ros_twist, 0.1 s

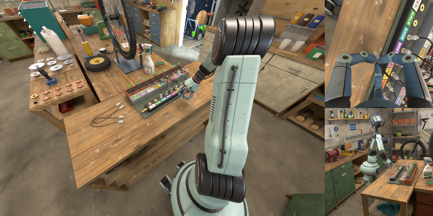R 393 -272 965, 27 36 -89, 96 -9 26, 8, tips 0 -15 131, 9 5 132, -10 4 132. Base. Camera 33 165 1510, 50 -37 -78, -60 -80 0

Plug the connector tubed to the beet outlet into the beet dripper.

twist: {linear: {x: -0.005, y: -0.002, z: 0.008}, angular: {x: 0.00, y: 0.00, z: 0.00}}
gripper: {position: 0.001}
thumb: {thumb_x: 0.000, thumb_y: 0.012, thumb_z: -0.003}
index: {index_x: -0.011, index_y: -0.007, index_z: -0.008}
middle: {middle_x: 0.000, middle_y: 0.000, middle_z: 0.000}
cmd_vel: {linear: {x: 0.000, y: 0.000}, angular: {z: 0.00}}
